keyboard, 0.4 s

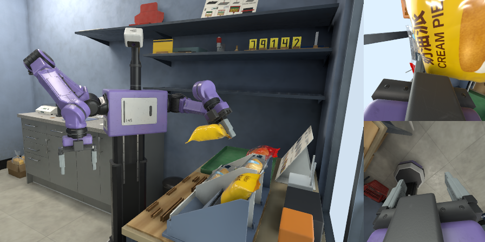R -370 329 787, 0 100 0, -88 0 -47, 94. L 193 195 837, 49 78 -39, -56 62 54, 5. Base. Camera 1359, 1 17 98, 100 -3 0

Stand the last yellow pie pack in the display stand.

L> a31 f17 s43 i1 e10 l12 x5
